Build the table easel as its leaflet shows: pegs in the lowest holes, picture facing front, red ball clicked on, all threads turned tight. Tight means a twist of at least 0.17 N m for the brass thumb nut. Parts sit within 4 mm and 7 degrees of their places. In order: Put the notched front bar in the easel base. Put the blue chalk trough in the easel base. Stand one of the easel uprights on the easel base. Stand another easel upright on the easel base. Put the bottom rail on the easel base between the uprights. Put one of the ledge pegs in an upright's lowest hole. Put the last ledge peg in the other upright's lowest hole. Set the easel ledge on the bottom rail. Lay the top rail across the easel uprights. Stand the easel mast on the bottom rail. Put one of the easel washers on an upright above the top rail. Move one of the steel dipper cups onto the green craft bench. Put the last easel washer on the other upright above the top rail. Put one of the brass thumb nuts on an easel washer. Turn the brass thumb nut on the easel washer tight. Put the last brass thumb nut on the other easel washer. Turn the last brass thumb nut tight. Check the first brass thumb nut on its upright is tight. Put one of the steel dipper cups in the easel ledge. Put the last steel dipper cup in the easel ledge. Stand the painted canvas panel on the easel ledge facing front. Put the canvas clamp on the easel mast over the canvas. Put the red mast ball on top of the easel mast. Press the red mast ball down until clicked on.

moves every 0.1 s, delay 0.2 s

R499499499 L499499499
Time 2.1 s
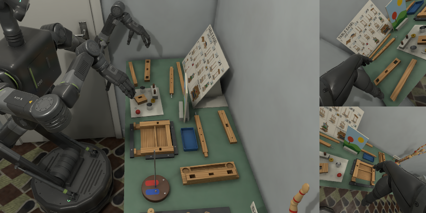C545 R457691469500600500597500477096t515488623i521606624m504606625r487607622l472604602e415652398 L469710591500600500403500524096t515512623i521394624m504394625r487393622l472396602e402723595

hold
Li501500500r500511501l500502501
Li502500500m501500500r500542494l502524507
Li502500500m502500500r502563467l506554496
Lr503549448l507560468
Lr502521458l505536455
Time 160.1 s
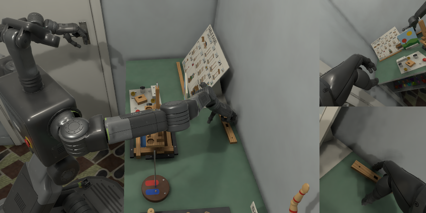C545 R576748476500600501599500513096t515489623i524604625m506604625r490540566l479539560e513668409 L404677541540591513414542471022t515472624i524434625m506435625r490460566l479461560e290660511

R502502499500500500500t500504500
Rt500505500i500495500m500496500
R501500500m500496500
R502500500t500505500i500496500m500496500
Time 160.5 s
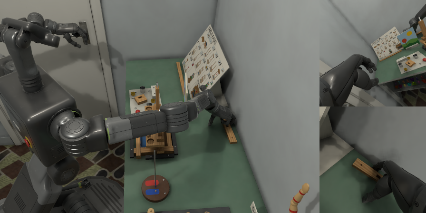C545 R576751476501600501599499513090t515495625i524599626m507600626r490540566l479539560e513671411 L404677541540591513414542471022t515472624i524434625m506435625r490460566l479461560e290660511

R502500500t500505500i500496500m500493500
Rt500505500i500496500m500490500
R501500499t500506500i500494500m500493500
R502500499i500490500m500495500
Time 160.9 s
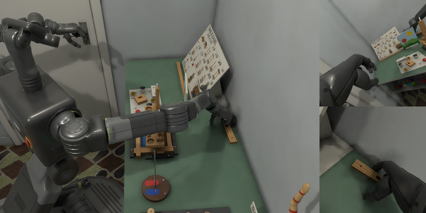C545 R577751476501600500599499513080t515501624i524594626m506596625r490540566l479539560e513671411 L404677541540591513414542471022t515472624i524434625m506435625r490460566l479461560e290660511

R502500499t500506500i500494500m500493500
R502500499t500509500i500496500m500489500
R502500499t500506500i500494500m500488500
R502500499t500509500i500490500m500493500
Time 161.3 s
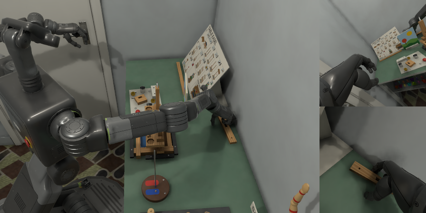C545 R578751476501600500599499513065t515506624i524585626m506588625r490540566l479539560e513672412 L404677541540591513414542471022t515472624i524434625m506435625r490460566l479461560e290660511

R502500499t500506500i500494500m500494500
R502500499t500510500i500495500m500495500
R503500499t500509500i500494500m500495500
Rt500504500m500495500
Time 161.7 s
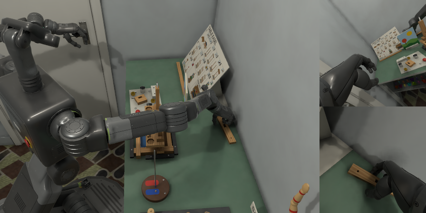C545 R578751476500600500599500513048t515515625i524577626m506578625r490540566l479539560e512672412 L404677541540591513414542471022t515472624i524434625m506435625r490460566l479461560e290660511

Rt500504500m500496500
Rt501508498i500496499m500496499l500500499
Rt501515497i499493498m500494498r500500497l500500497
Rt502520495i499490498m499490497l501500497
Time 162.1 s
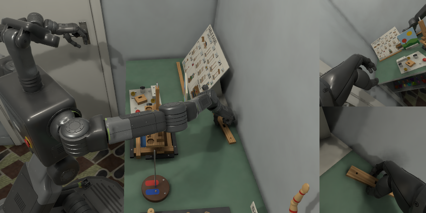C545 R579751476500600500599500513036t515520625i524571626m506571625r490540566l479539560e512673412 L404677541540591513414542471022t515472624i524434625m506435625r490460566l479461560e290660511

Rt501519495i499491498m499490497r500500497
Rt501519495i499490498m500490497r500500497l501501498
R500497500m500490497l500500498
R500493500r500500497l500500498
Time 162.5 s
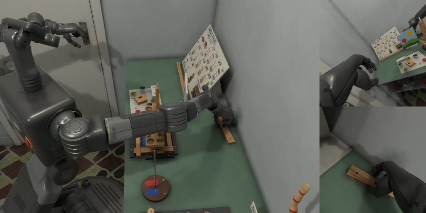C545 R579751476500600500599500513028t515526624i523567625m506569625r490540563l479539557e512673412 L404677541540591513414542471022t515472624i524434625m506435625r490460566l479461560e290660511

R499485499r500500497l500500498
R498478498
R496473498r500501498l500501498
R495473498
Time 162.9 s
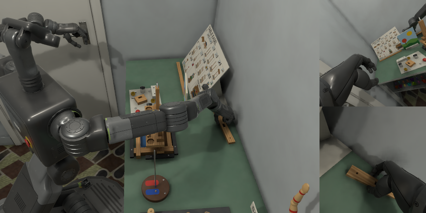C545 R579749476500600500599500513027t515526624i523567625m506568625r491540559l479539554e513671412 L404677541540591513414542471022t515472624i524434625m506435625r490460566l479461560e290660511

R496479498
R498488498r499501499l500501499
hold
hold
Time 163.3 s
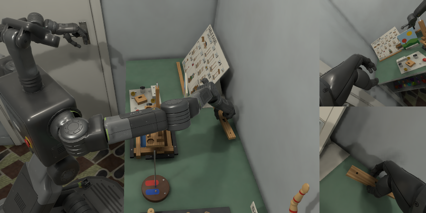C545 R577740475501600500599499513027t515526624i523567625m506568625r491541557l479540552e514665408 L404677541540591513414542471022t515472624i524434625m506435625r490460566l479461560e290660511

Rr500501499l500501499
R498498499
R492487498
R485474496e501477485
R478461494501499500500e502469478
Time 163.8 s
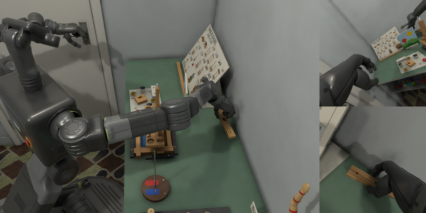C545 R577739475500600500599500513027t515526624i523567625m506568625r490542556l478542551e514664407 L404677541540591513414542471022t515472624i524434625m506435625r490460566l479461560e290660511

R473455493501498500500e501466475
R471451492501498500500
R471451492501498500500
R470450492501498500500
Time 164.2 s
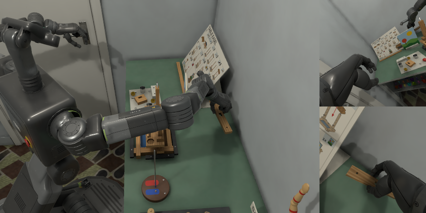C545 R569726474501600501599499514027t515526624i523567625m506568625r490542556l478542551e515654400 L404677541540591513414542471022t515472624i524434625m506435625r490460566l479461560e290660511

R470451493501498500500
R471451493
R471451493501498501500
R469453491501499501500
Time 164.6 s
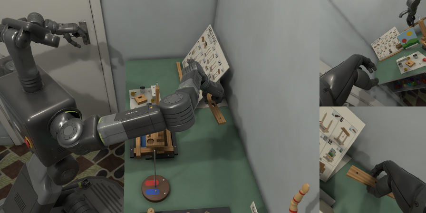C545 R558707471502600503599498516027t515525624i523567625m506568625r490542556l478542551e513643390 L404677541540591513414542471022t515472624i524434625m506435625r490460566l479461560e290660511

R466456488e491478483
R462461485499503500500e490478484
R458467483499505500500e489478487
R453474485498506501500
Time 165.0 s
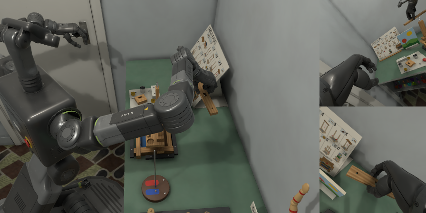C545 R546689468501600505598498517027t515525624i523567625m506568625r490542556l478542551e510635382 L404677541540591513414542471022t515472624i524434625m506435625r490460566l479461560e290660511

R450480488497506501500
R446485492497507501500
R446489495497507501500
R446491496497507502500
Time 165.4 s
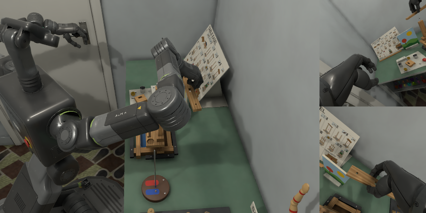C545 R528678462502600503599498510027t515525624i523567625m506568625r490542556l478542551e506627378 L404677541540591513414542471022t515472624i524434625m506435625r490460566l479461560e290660511

R447493497497507502500e486478519
R458501497497506501500
R472508498498504501500
R487509499
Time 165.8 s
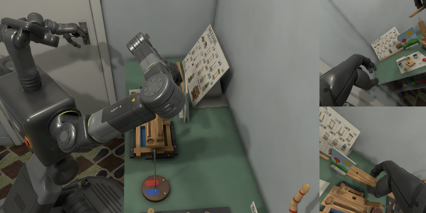C545 R507675460501600499600499501027t515525624i523567625m506568625r490542556l478542551e502619384 L404677541540591513414542471022t515472624i524434625m506435625r490460566l479461560e290660511

hold
hold
hold
hold
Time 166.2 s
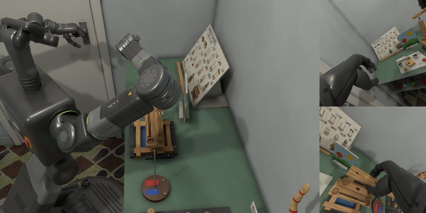C545 R499677459500600498600500497027t515525624i523567625m506568625r490542556l478542551e500617387 L404677541540591513414542471022t515472624i524434625m506435625r490460566l479461560e290660511

hold
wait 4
R500503498500500499500
R500507497
R500508498
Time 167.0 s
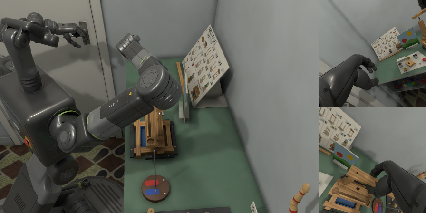C545 R499677459500600498600500498027t515525624i523567625m506568625r490542556l478542551e500617387 L404677541540591513414542471022t515472624i524434625m506435625r490460566l479461560e290660511

R501507499
R501506499
R501508499
R501509499
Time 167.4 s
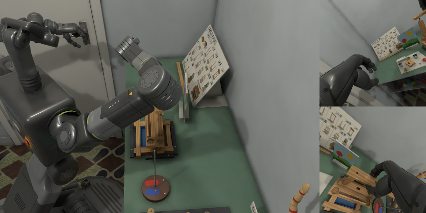C545 R499680459501600498600499498027t515525624i523567625m506568625r490542556l478542551e501618388 L404677541540591513414542471022t515472624i524434625m506435625r490460566l479461560e290660511

R501511499
R501511500
R501511500
hold
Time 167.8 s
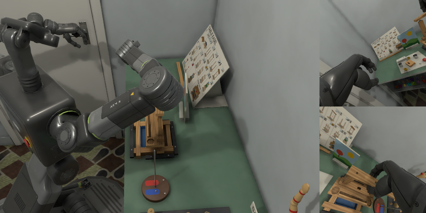C545 R499684459501600498600499498027t515525624i523567625m506568625r490542556l478542551e502619389 L404677541540591513414542471022t515472624i524434625m506435625r490460566l479461560e290660511

R501502499
R501500499
hold
hold
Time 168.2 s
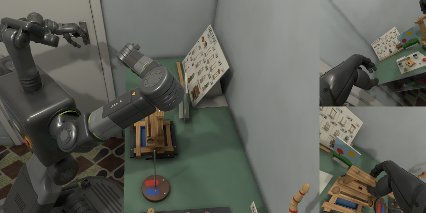C545 R499686459501600498600499498027t515525624i523567625m506568625r490542556l478542551e503620390 L404677541540591513414542471022t515472624i524434625m506435625r490460566l479461560e290660511

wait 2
Lt500504501i500494502m500503498
Lt500516502i498481503m499515486
Lt500530501i496471501m499522467
Lt500534498i493470497m501517461
Lt500524496i494480495m501506470
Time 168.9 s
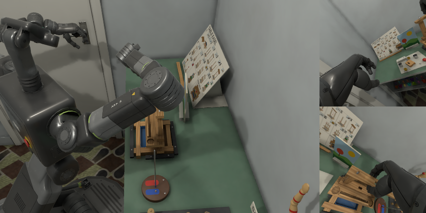C545 R499686459501600498600499498027t515525624i523567625m506568625r490542556l478542551e503620389 L404677541540591513414542471034t515482626i523420628m505446615r490460566l479461560e290660511

Rt500520495r500501500 Li495490497
Lm500500495
Li499499500m500499496
hold
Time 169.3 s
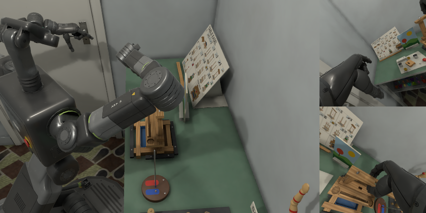C545 R499686459501600498600499498027t515526624i523567625m506568625r490543556l478542551e503620389 L404677541540591513414542471070t515511623i515395624m506457578r490460566l479461560e290660511

hold
Rt500511497i500495499m500495498 L501509510499498501500m500500499
Rt500501500i500499500m500499500 L501520521498497502500
Rt500499500i500501500m500501500 L501531532497495503500
R501499500t500499500i500502500m500501500 L501536538496494504500
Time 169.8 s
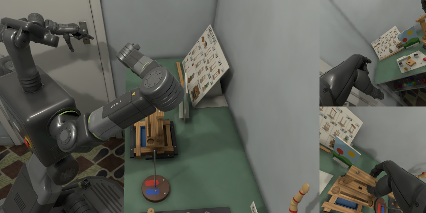C545 R499686459501600498600499497028t515525624i524567625m506569625r490543556l478542551e503620389 L404679543540591513414542469071t515512623i515395624m506456575r490460566l479461560e290660512

R501487500t500499500i500502500m500502500 L500538541496494505500
R501474499500499499500t500498500i500503500m500503500 L501538541496494504500
R503467496501496498500t500493500i500507500m500507500r500499502l500499501e493489484 L500533535497494504500
R506470490502492498500i500507500r500499504l501498505e495494475 L500527529498495503500
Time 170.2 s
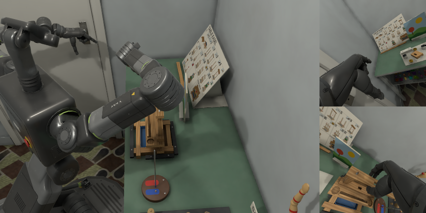C545 R499684459501600498600499498032t515523624i524569625m506571625r490543556l478542551e502620389 L404693558534594511415535461071t515512623i515395624m506457574r490460566l479461560e293660516

R510480484504488497500r500497505l500498504 L500515516499497502500
R513490479505484495500r500498506l501498504
R514496477505482494500i500501500r500500504l501498503
R514498477505481495500r500501503l501499503
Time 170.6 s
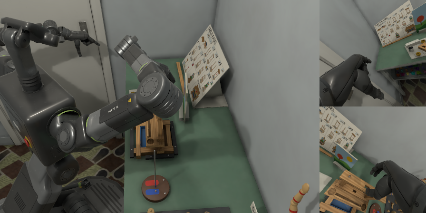C545 R501674455505600501599495510046t515517624i524577625m506577625r490540561l478540555e501618380 L403703568530595509416531456071t515512623i515395624m506457574r490460566l479461560e297662522

R514499479505481495500r500500502
R513500481505482494500r500500502l500500501 L500500500
R513501482504482494500l500500501
R514502482504482494500r500500501
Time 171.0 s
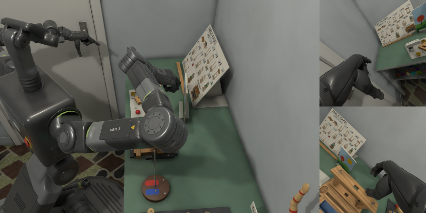C545 R507673447511599510593486534046t515516624i524577625m506577625r490540565l479538558e503629360 L403703568530595509416531456071t515512623i515395624m506457574r490460566l479461560e297662522

R514503482504481494500l500501501
R513503483505481494500
R511503484504482494500
R509504484504482494500
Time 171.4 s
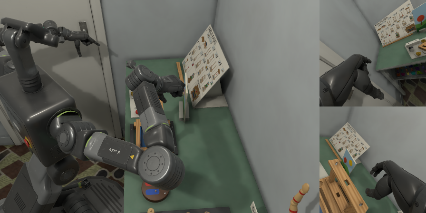C545 R512674441515597519580476555046t515516624i524577625m506577625r490540566l479539559e502645343 L403703568530595509416531455071t515512623i515395624m506457574r490460566l479461560e297662522

R506504485504481494500
R504504485504481494500
R501503486503481494500
R498504487503482494500e481536485
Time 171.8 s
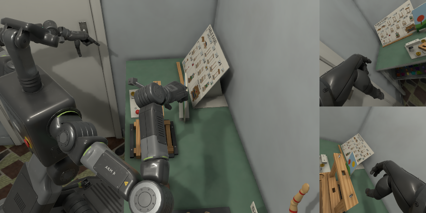C545 R515675435517594529562467571046t515516624i524577625m506577625r490540566l479539559e495663330 L403703568530595510416531455071t515512623i515395624m506457574r490460566l479461560e297662522

R496504488503482495500
R495504489503483495500
R497502493502488496500
hold
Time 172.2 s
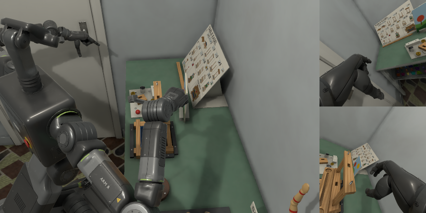C545 R513677430516592537540460582046t515516624i524577625m506577625r490540566l479539559e488677324 L403703568530595510416531456071t515512623i515395624m506457574r490460566l479461560e297662522

hold
hold
hold
hold
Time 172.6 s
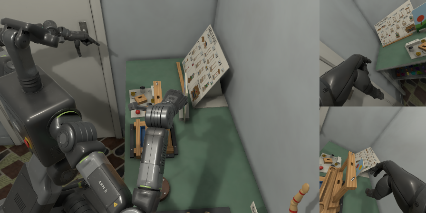C545 R513677429516590540533457584046t515516624i524577625m506577625r490540566l479539559e485681322 L403703568530595510416531456071t515512623i515395624m506457574r490460566l479461560e297662522

R501500501
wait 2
R501501501
B500500494
B500500482
B500500469
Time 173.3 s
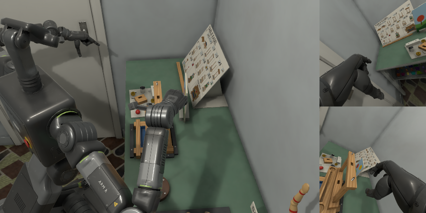C545 R513677429516591539533458584046t515516624i524577625m506577625r490540566l479539559e485681322 L403703568530595510416531456071t515512623i515395624m506457574r490460566l479461560e297662522

B499500458
B499501448
B499501439
R500499501 B499501432
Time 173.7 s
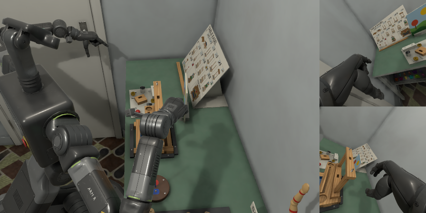C545 R513677416520591537541458581046t515516624i524577625m506577625r490540566l479539559e476681315 L418703566531595506412531464071t515512623i515395624m506457574r490460566l479461560e306662529

B499500427
B499500423
B499500423
B499501423
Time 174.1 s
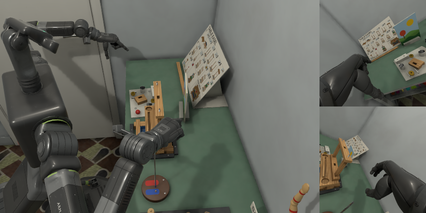C545 R508677391527591533557458570046t515516624i524577625m506577625r490540566l479539559e453681300 L447703557532595500406531483071t515512623i515395624m506457574r490460566l479461560e329662544

B499501428
B499501434
B500500441
B500500450
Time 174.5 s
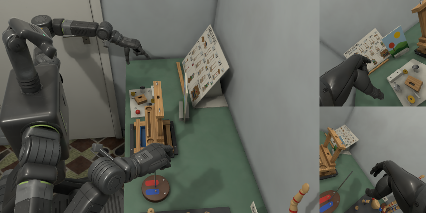C545 R498677366534591526571458556046t515516624i524577625m506577625r490540566l479539559e423681289 L475703541531595493405531505071t515512623i515395624m506457574r490460566l479461560e357662555

B499500459
B499500472
B500500485
hold
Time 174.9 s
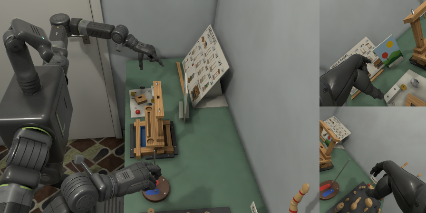C545 R489677351537591521579458545046t515516624i524577625m506577625r490540566l479539559e402681286 L491703528529595489407531518071t515512623i515395624m506457574r490460566l479461560e378662558

hold
hold
hold
hold
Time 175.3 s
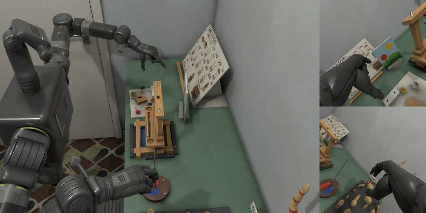C545 R488677350537591520579458544046t515516624i524577625m506577625r490540566l479539559e398681286 L493703526529595488407531520071t515512623i515395624m506457574r490460566l479461560e382662559

L502501501
L509510506500496503500
L517521512501493507500
L525531518501489510500
L530536522501488511500
L531539524502487511500
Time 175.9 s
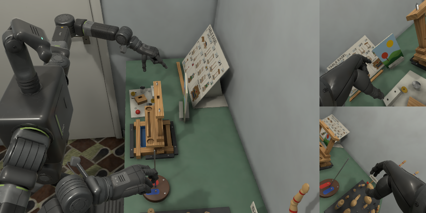C545 R488677350537591520579458544046t515516624i524577625m506577625r490540566l479539559e398681285 L495707529526596490405527516071t515512623i515395624m506457574r490460566l479461560e386664559

L531540524502488510500
L532539524502489508500
L532539524503490507500
L532538525503491507500
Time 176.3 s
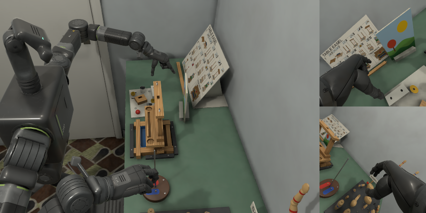C545 R488677350537591520579458544046t515516624i524577625m506577625r490540566l479539559e398681285 L506722538513599494401513500071t515512623i515395624m506457574r490460566l479461560e400671559

L531537524503492506500
L528533522502493505500
L523527518502495504500
L514516511502497502500e518505492
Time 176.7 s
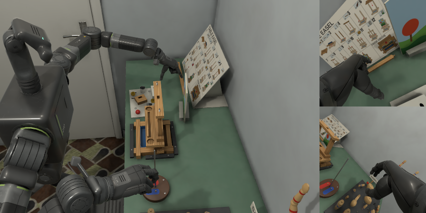C545 R488677350537591520579458544046t515516624i524577625m506577625r490540566l479539559e398681285 L518737547504600498401503488071t515512623i515395624m506457574r490460566l479461560e415679555

hold
hold
hold
hold
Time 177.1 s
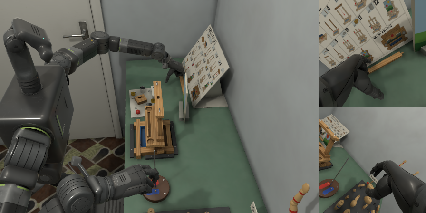C545 R488677350537591520579458544046t515516624i524577625m506577625r490540566l479539559e398681285 L524745552500600500401500483071t515512623i515395624m506457574r490460566l479461560e424682552

hold
hold
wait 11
L500508500
L500516500
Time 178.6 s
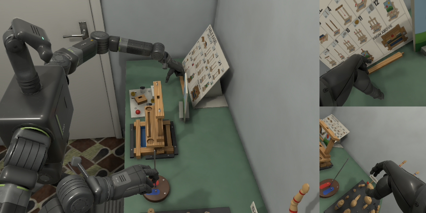C545 R488677350537591520579458544046t515516624i524577625m506577625r490540566l479539559e398681286 L524745552500600500401500483071t515512623i515395624m506457574r490460566l479461560e424682552

L500519500
L500514500
L495508499
L490502499
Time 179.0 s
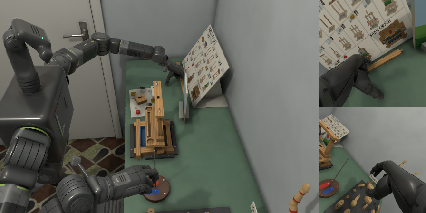C545 R488677350537591520579458544046t515516624i524577625m506577625r490540566l479539559e398681286 L524750552500600500401500483071t515512623i515395624m506457574r490460566l479461560e424684551

L486499499
L485499499
L486500499
L487499499
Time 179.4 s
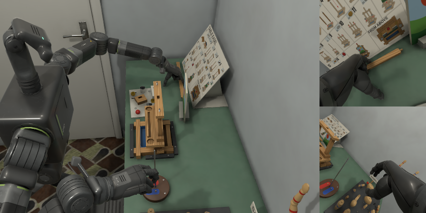C545 R488677350537591520579458544046t515516624i524577625m506577625r490540566l479539559e398681286 L521751552500600500401500483071t515512623i515395624m506457574r490460566l479461560e422684552

L492499499
hold
hold
L500500500
